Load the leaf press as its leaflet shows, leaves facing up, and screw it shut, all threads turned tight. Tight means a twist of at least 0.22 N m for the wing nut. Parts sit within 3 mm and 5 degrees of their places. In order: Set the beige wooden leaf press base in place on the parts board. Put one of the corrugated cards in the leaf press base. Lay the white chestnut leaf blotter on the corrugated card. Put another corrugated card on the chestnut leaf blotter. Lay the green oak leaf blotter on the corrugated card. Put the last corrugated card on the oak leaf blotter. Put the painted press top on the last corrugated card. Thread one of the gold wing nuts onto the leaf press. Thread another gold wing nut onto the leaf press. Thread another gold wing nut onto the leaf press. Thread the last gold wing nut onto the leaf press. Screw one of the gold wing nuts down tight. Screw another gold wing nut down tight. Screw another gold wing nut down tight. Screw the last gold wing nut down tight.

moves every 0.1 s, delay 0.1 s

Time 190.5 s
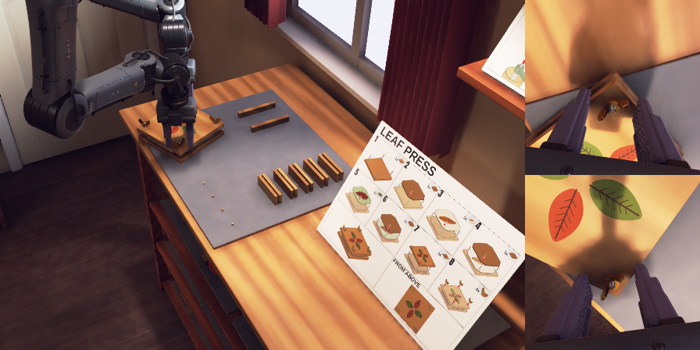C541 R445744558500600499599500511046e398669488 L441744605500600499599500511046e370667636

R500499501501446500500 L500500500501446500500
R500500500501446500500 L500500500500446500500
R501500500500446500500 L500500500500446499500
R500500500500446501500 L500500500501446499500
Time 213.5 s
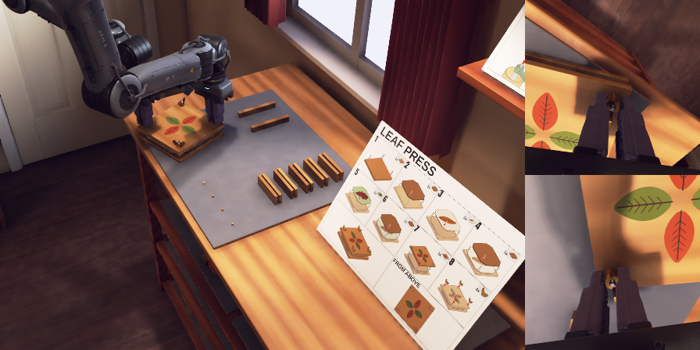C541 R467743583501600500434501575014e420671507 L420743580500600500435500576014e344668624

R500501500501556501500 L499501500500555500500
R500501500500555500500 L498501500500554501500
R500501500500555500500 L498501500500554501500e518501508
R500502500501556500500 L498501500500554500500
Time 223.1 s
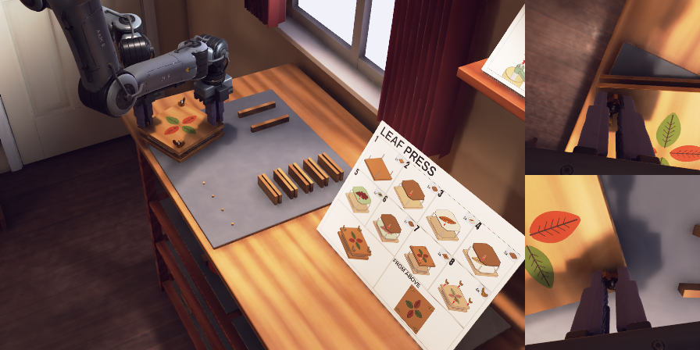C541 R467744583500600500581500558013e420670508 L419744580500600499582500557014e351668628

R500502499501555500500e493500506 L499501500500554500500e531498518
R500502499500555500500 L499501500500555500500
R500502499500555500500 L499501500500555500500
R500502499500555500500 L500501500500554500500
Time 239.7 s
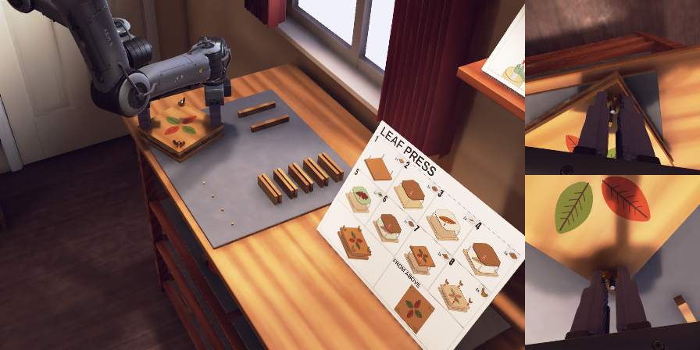C541 R467744583501600500500500600013e425670507 L420744580500600500500500600014e345668625

R500501500501556500500 L498502501501556500500
R500501500501555500500 L499502501501555500500
R500501500501555500500 L499502501501555501500
R500501500501555500500 L499502501501555500500
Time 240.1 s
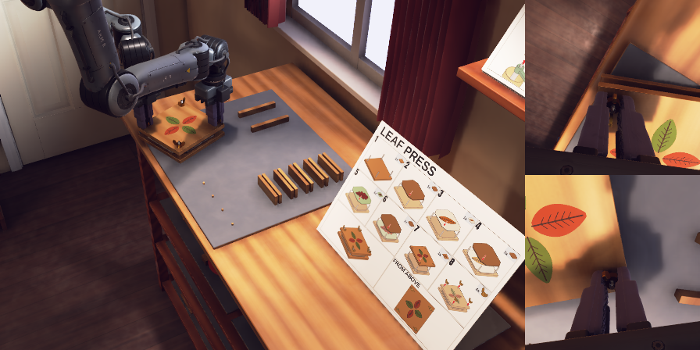C541 R467744583500600500575500566013e420670508 L419744580501600499575500566014e352668629

R500501500501554500500 L499502501500555500500
R499502500501554500500e493499509 L499502501500556500500
R499502500501555500500 L499502501501556500500
R499502500501554500500 L499502501501555500500
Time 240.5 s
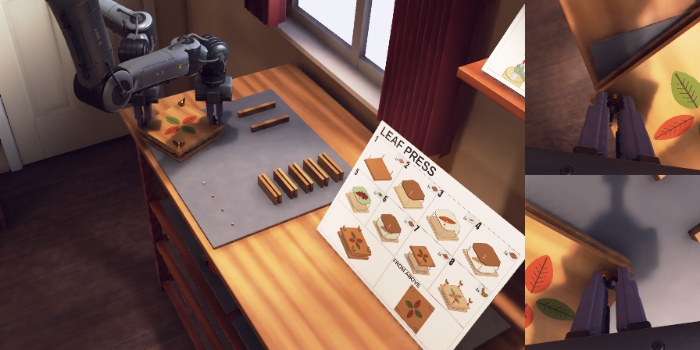C541 R467744583500600500599500488013e416670512 L419744580500600499599500489014e364667636

R500502500500552500500 L499502501500553500500
R499502500500543500500e495498513 L499502501500544500500
R499501500500531500500e497499505 L499502501500532500500
R499501500500516500500 L499502501500517500500
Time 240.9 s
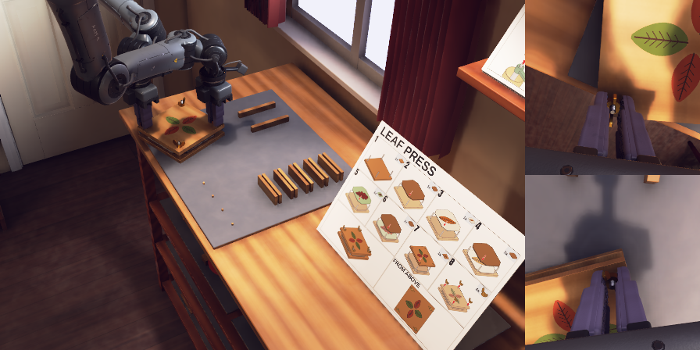C541 R467745583501600500564500423013e413669518 L419744580500600500564500423014e377663643

hold
hold
R499501500500499500533 L499502501501500500532
hold
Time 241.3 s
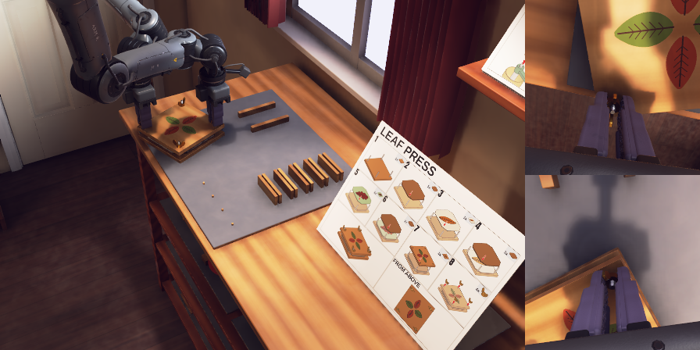C541 R467745583501600500551500414013e413669519 L419744580500600499552500414014e380662645

hold
hold
L500500499
R501500501
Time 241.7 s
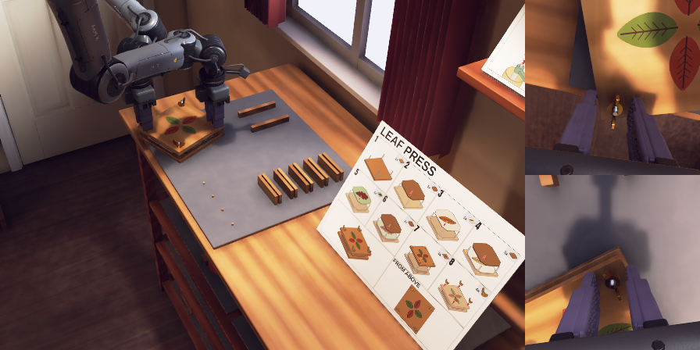C541 R467745583501600500552500414045e413669519 L419745580500600500552500414046e380662645

R501500501501498500500 L500499500500498500500
R500499501500489500500 L500499500500489500500
R500499500500478500500 L500500499500478500500
R501499500500464500500 L501500499500464500500
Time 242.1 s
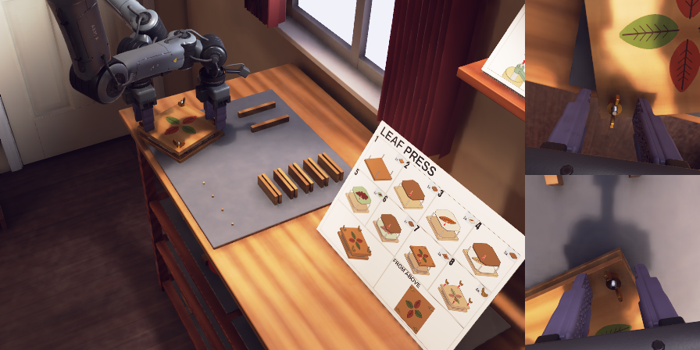C541 R467745583500600500558500418046e413669518 L419745580500600500558500418046e378663644

R500500500500454500500 L500499500500454500500
R500500499500450500500 L499499500500450500500
R499500500500449500500 L500500500500449500500
R500500500500449500500 L500500500500449500500
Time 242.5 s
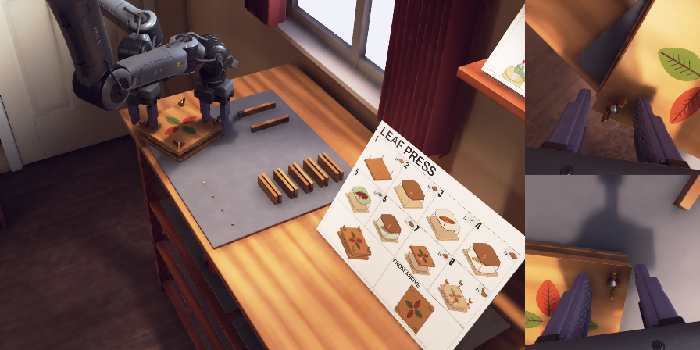C541 R467744583501600500595499470046e416670513 L419744580499600500595500469046e368666638

R500500500500449500500 L500500500500449500500
R500500500500449500500 L500500500501449500500
R500500500500449500500 L500500500501449499500
R500500500500449501500 L501500499500449499500
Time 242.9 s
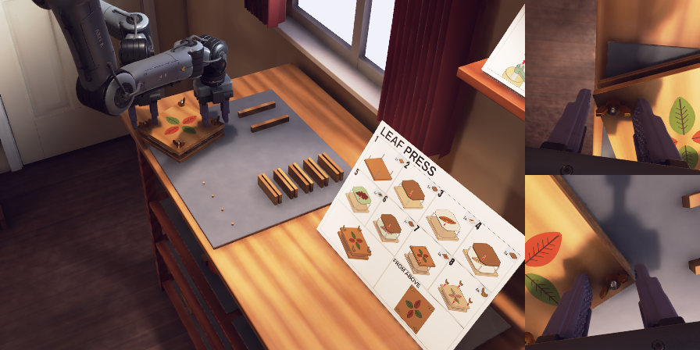C541 R467744583501600500584499555046e420670508 L419745580499600500584501555046e353669629

R500500500500449501500 L500500500500449500500
R501500499500449500500 L500500499500449500500
R500500500500450500500 L500500500501450500500
R500500501500450500500e516498499 L500500501501450500500
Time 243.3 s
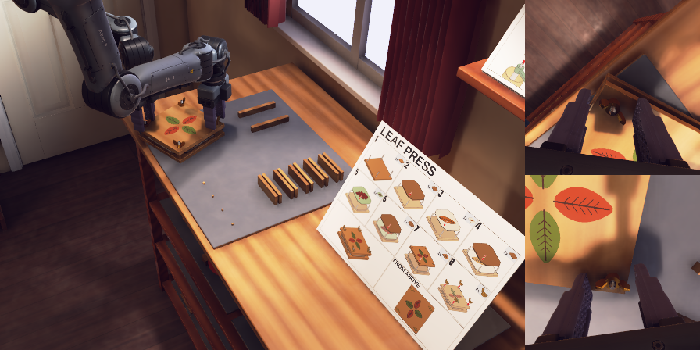C541 R467744583501600500530500596046e422670507 L419745580499600499530501596046e347668626

R500500500500451500500 L501500500500451499500
R501500499500460500500 L501500499500460499500
R499501500500471501460 L500500500500472500460
R500500500500485501460 L499500501500485500460
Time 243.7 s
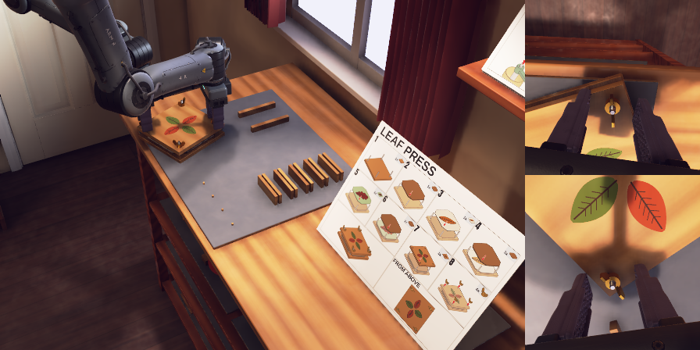C541 R467744583501600501455500589046e430669506 L419745580500600500456500590046e342668622

R501500500500496500460 L500500500501495500460
R500500501 L500500500
R500500500500500500465 L501500501500501500466
hold
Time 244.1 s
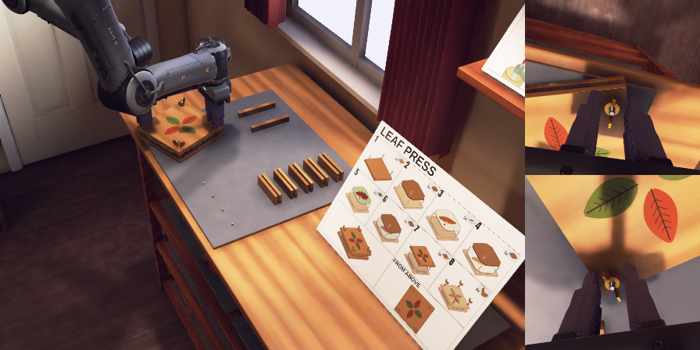C541 R467745583501600501448500585021e430669506 L419745580500600500448500585020e343668623

hold
hold
R500500500500502500500 L499500500500502500500
R500500500500511500500 L499500500500511500500
R500500500500523500500 L499501500500523500500
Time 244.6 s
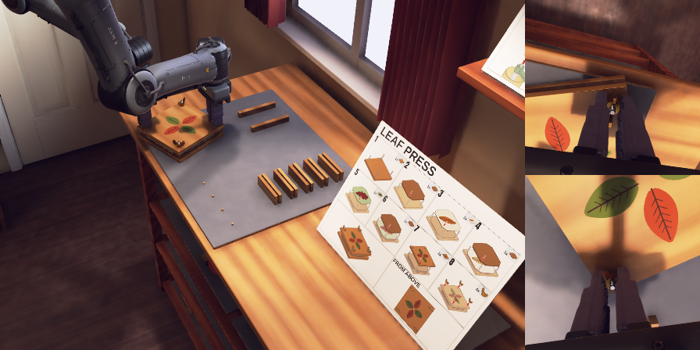C541 R467744583500600501449500586013e430669506 L419744580500600500449500586014e342668622

R500501500500537500500 L500501500500536500500
R500501500500547500500 L500501500500547500500
R500501500500551500500 L499501500500552500500
R500501500500552501500 L499501500500552500500
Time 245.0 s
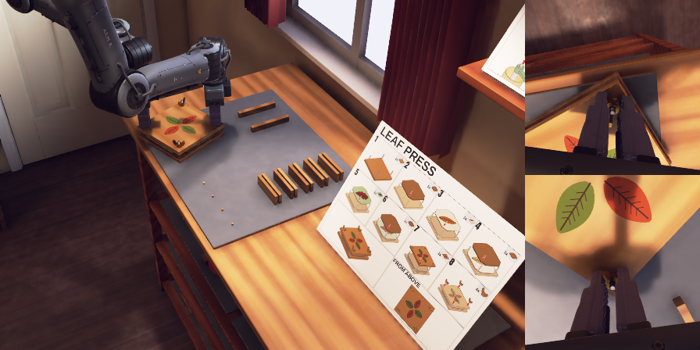C541 R467745583501600500498500600013e425670506 L419745580500600500498500600014e345668625

R500501500501553501500 L499501500500552500500
R500501500501553500500 L500501500500553500500
R500501500500552500500 L500501500500553500500e523500513
R500501500500552500500 L500501500500552500500
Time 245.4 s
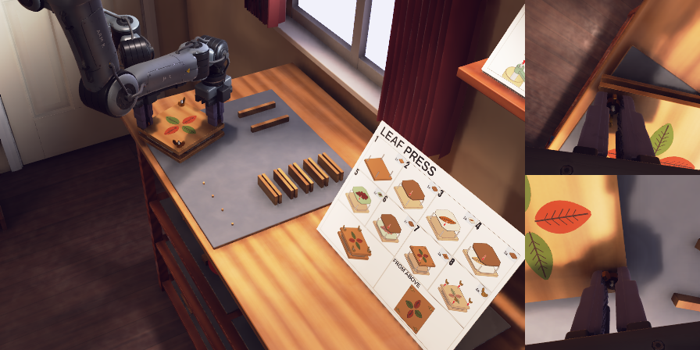C541 R467745583500600500577500564013e419670509 L419745580500600500577500564014e353668630

R500501500500552500500e494500506 L499501500500552500500
R500501500501550500500 L499501500500550500500
R500501500501541500500 L499501499500541500500
R500501500500530500500 L499501499500530500500
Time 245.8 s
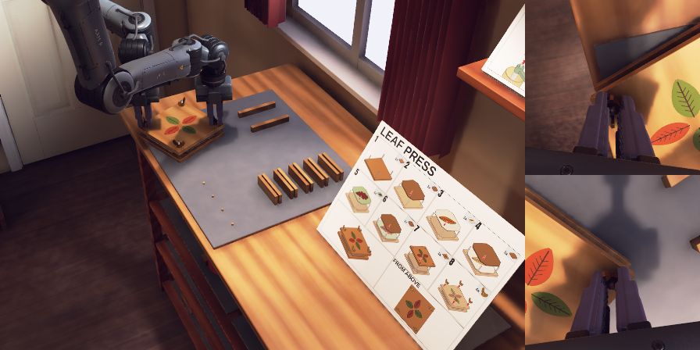C541 R467745583500600500600500501013e417670511 L419745580500600500600500501013e362668635

R500501500500517500500 L499501499500516500500
hold
L499501499500501501500
hold
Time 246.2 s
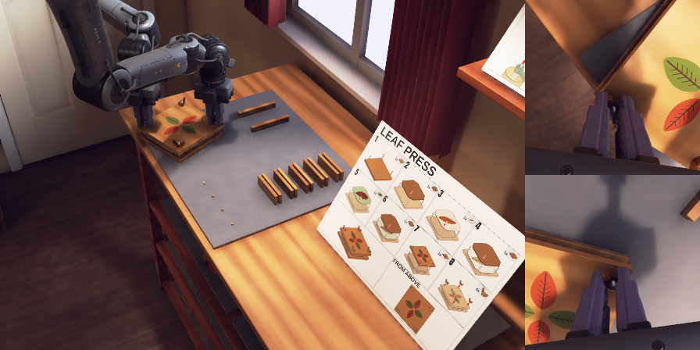C541 R467745583500600500596500473013e415670513 L419745580500600500596500473013e367667638

hold
R500501500500510500500 L499501499500510500500
R500501500500521500500 L499501499500521500500
R500501500500532500500 L499501499500532501500
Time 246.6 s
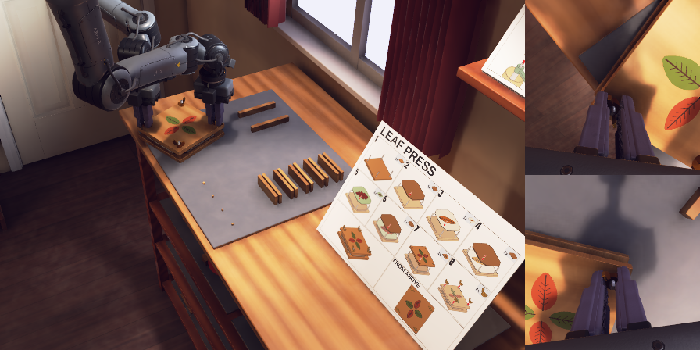C541 R467745583500600500595500468013e415670514 L419745580500600500595500467013e368666639

R500501500500540500500 L499501499500540501500
R500501500500537500500e496498509 L499501499500536500500
R499501500501528500500 L499501499500527500500
R499501500501516500500 L499501499500516501500
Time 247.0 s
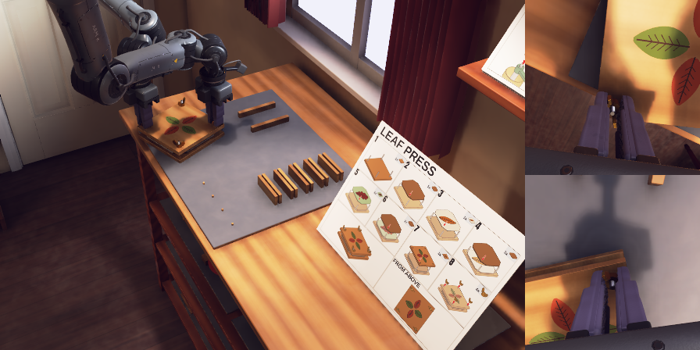C541 R467745583501600500568500427013e414669518 L419745580501600500567500426013e376663643

hold
R499501501500503500500
hold
hold
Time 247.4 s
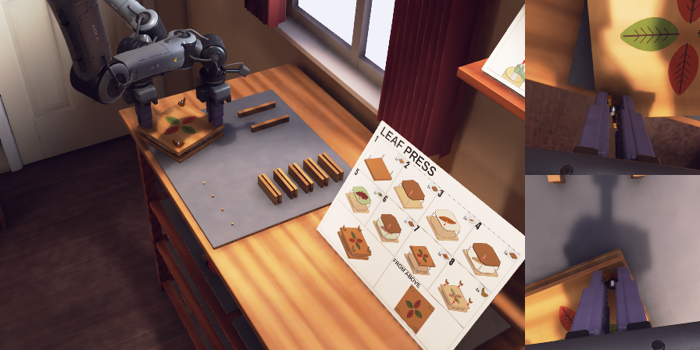C541 R467745583501600500558500418014e413669519 L419745580500600500557500418013e379663644

R499501501500502500533 L499501499500501501533
hold
hold
hold
hold
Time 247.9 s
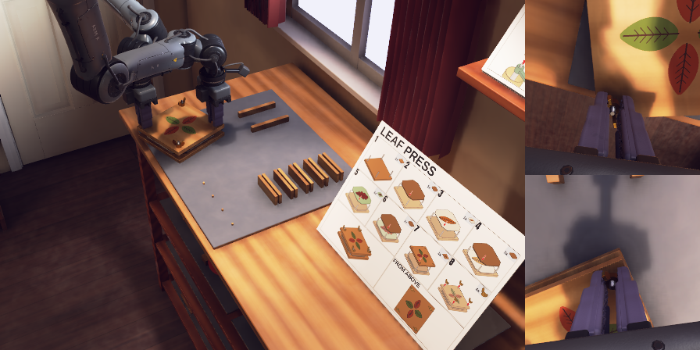C541 R467745583501600500557499418016e413669519 L419745580500600500557500418013e379663644

R500500500
hold
hold
R500500500500498500500 L500500500500498500500
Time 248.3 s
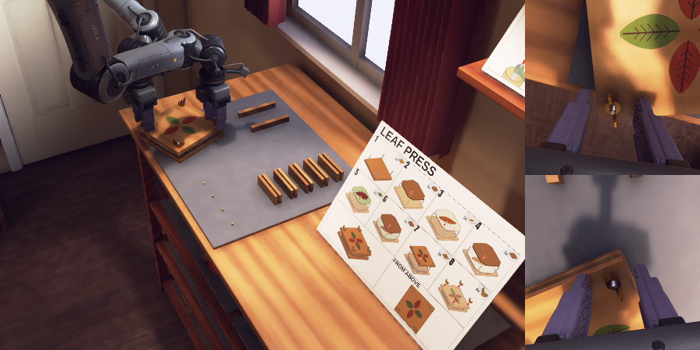C541 R467745583501600500556500417047e413669519 L419745580499600500556501417046e379663644

R500500500500489500500 L500500500500489499500
R500499500500477500500 L500499500500478499500
R500499500500464500500 L499499500500464500500
R500500500500454500500 L500499499500454500500
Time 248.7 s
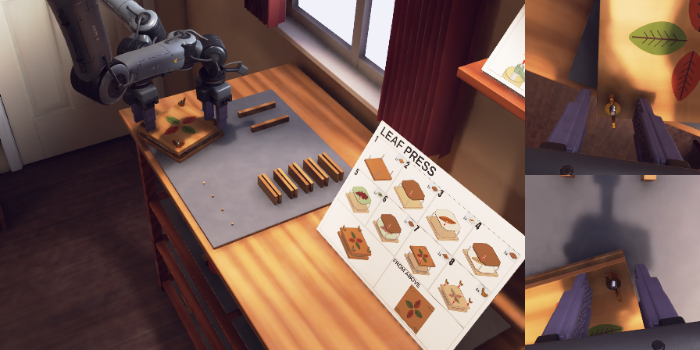C541 R467745583501600500570499429047e414669517 L419745580500600500570500428046e376664643

R500500499500450500500 L500500499500450500500
R500500500500449500500 L500500500500449500500
R500500500500449500500 L500500500500448500500
R500500500500449501500 L500500500500449500500
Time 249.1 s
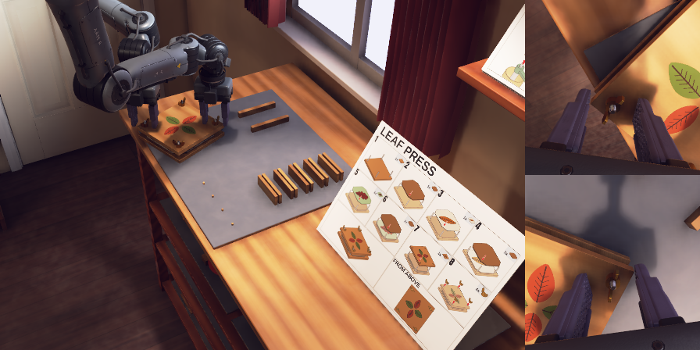C541 R467745583501600500600499495047e416670511 L419744580500600500600500494046e364667636

R500500500500449501500 L500500500500449500500
R500500500500449500500 L500500501501449500500
R500500500500449500500 L500500500501450500500
R500500500500450500500 L501500499500450499500
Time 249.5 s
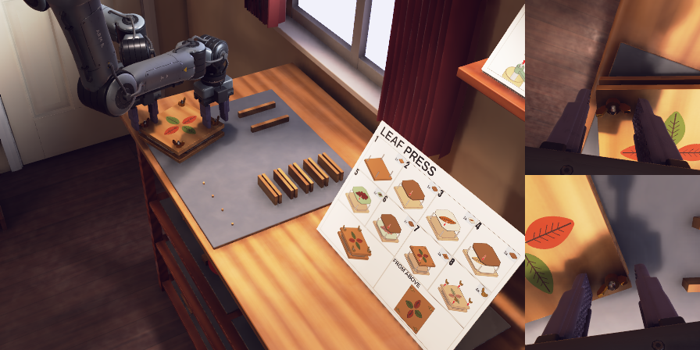C541 R467744583501600500574500567047e419670508 L419745580499600500574501567046e352669628

R501500500500450500500 L501500500500449499500
R500500500500449501500 L500500501501449500500
R500500500500449501500e515498500 L500499500501450500500
R500500500500451500500 L500500500500451499500
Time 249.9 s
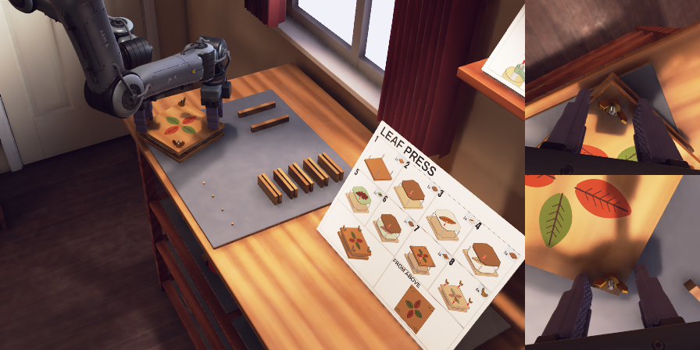C541 R467745583500600500495500600047e425670506 L419745580499600500495500600046e344668624

R501500500500460500500 L500500500500460499500
R499501500500472501460 L499500500500472500460
R500500500500485500460 L500500500500485500460
R500500500500495500460 L501500500500495500460
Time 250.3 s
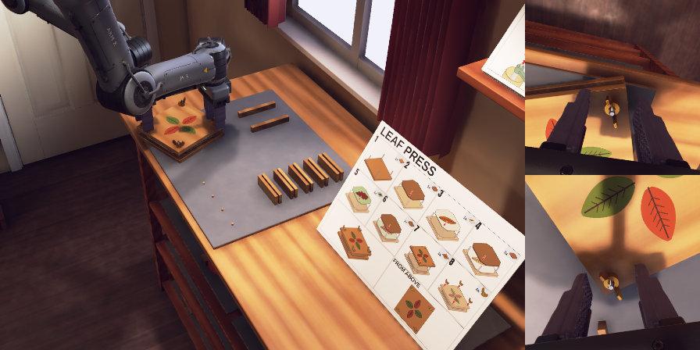C541 R467745583500600501447500585047e429669506 L419745580500600500447500585046e342668622

hold
L500500500500501500465
R500500500500501500465 L500500500
hold
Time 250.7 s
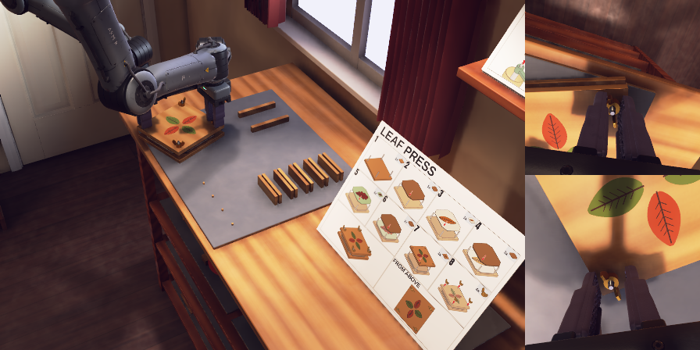C541 R467745583500600500443500582015e430669507 L419744580499600500443500582013e342668622

hold
L500500500500502499500
L500501500500509499500
L500501500500519500500
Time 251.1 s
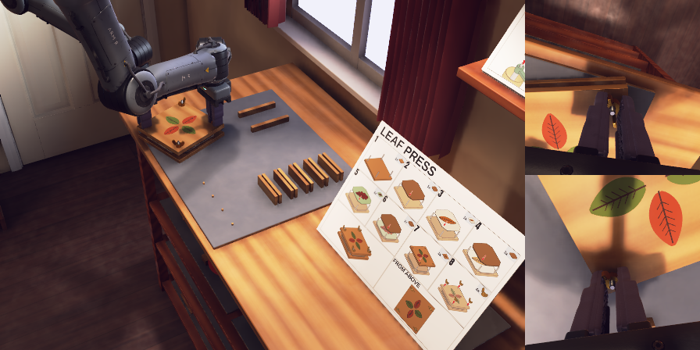C541 R467745583501600500443500582014e430669506 L419745580500600500446500584013e342668622

R500501501 L500501499500530500500
L500501499500537499500
L500501499499534499500
L500501499499526499500
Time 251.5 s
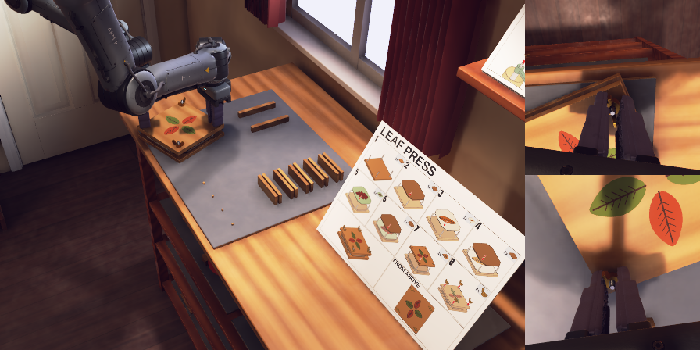C541 R467745583501600500443500582013e430669506 L419745580499600500487500599013e344668624

L500501499500516500500
L500501499500508500500
hold
hold
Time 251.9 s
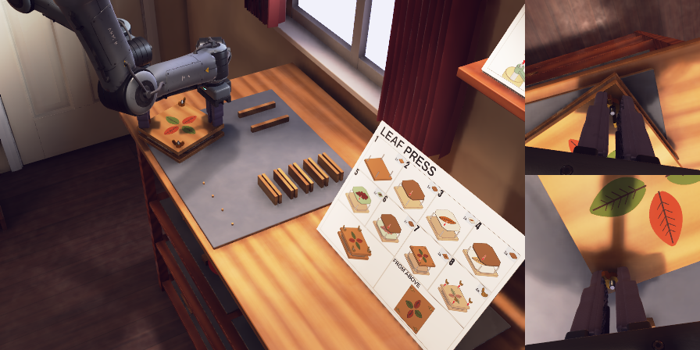C541 R467745583500600500443500582013e430669507 L419745580499600501498499600013e345668625

R500501501500501500533 L500501499499503499532
hold
hold
hold
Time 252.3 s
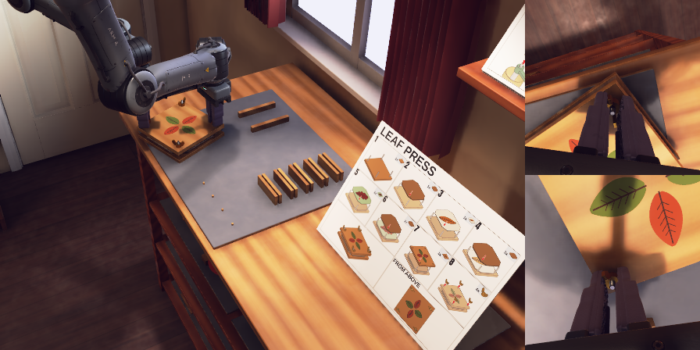C541 R467745583501600500443500582013e430669507 L419745580500600500499500600013e344668625

hold
hold
hold
hold
R500497500 L500497500
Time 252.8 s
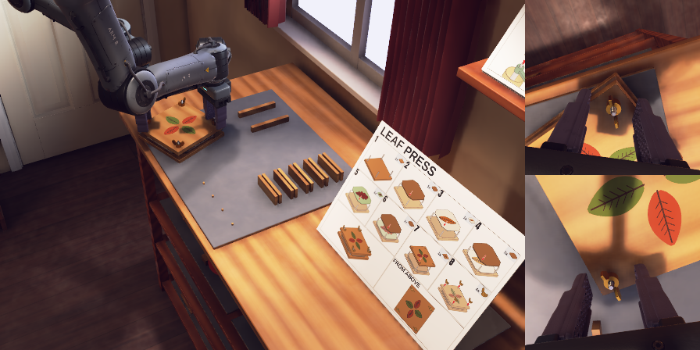C541 R467745583500600500443500582046e430669507 L419745580500600500501500600045e345668625

R500492500 L500492500
R499482500500500500524 L500482500500500500525
R499470499 L500471500
R500464495 L496465503
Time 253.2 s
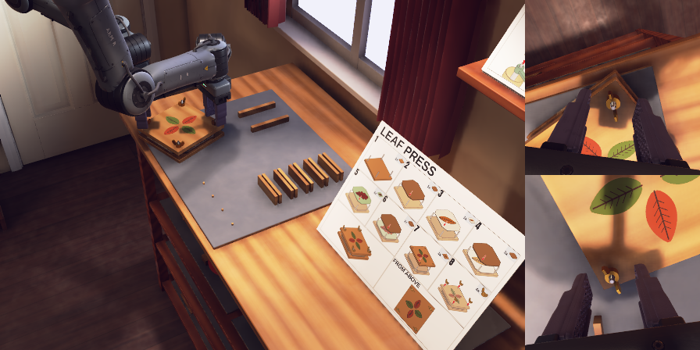C541 R467741583501600500443500582046e428670507 L419741580500600500501500600045e343668624

R501464488 L490464508
R501472481 L485471512e475493487
R501483476 L481482515e475491493
R502491477 L483491514e479492500
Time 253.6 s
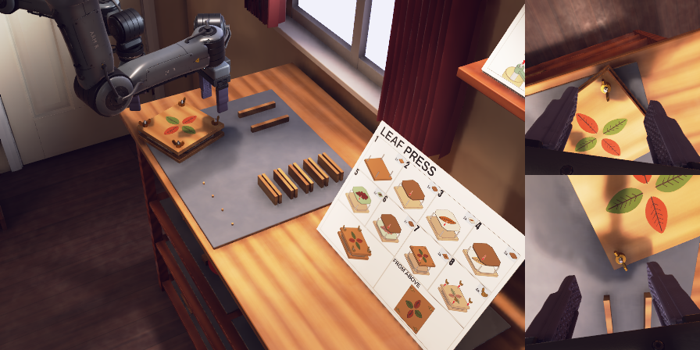C541 R468725577500600501443500582070e413670509 L414725584500600499501501600070e330665617

R501497484 L488497510e486494503
R501500491 L494499505e493497503
L497500502e498498502
R500500500 Le500500501
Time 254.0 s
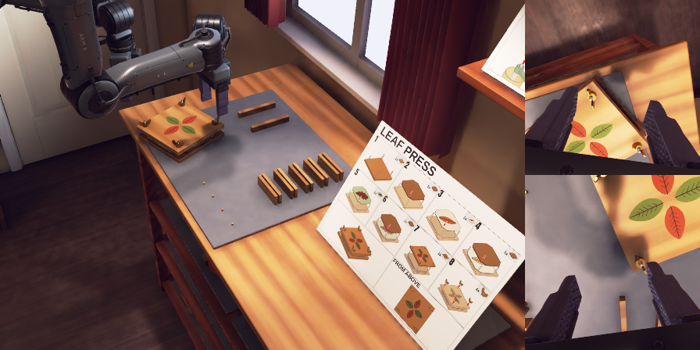C541 R468724571500600500443500582070e410671508 L410723588500600500501500600070e326663618

hold
hold
hold
hold
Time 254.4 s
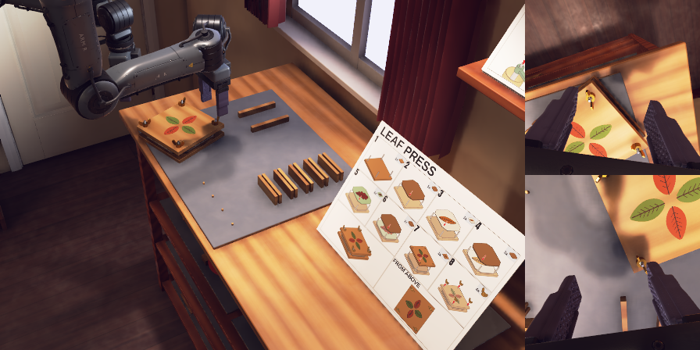C541 R468724571501600500443500582070e410671508 L409723588500600500501500600070e326663618

hold
hold
hold
hold
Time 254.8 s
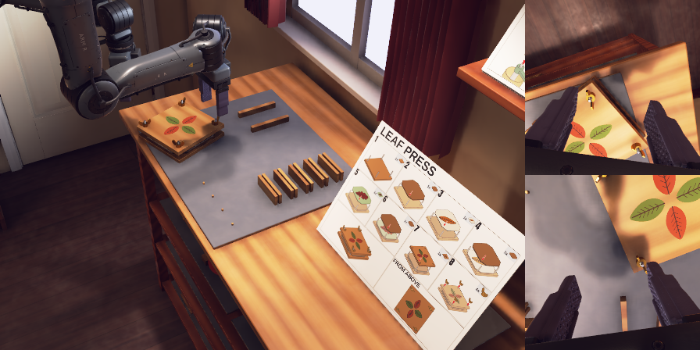C541 R468724571501600500443500582070e410671508 L409723588500600500501500600070e326663618

hold
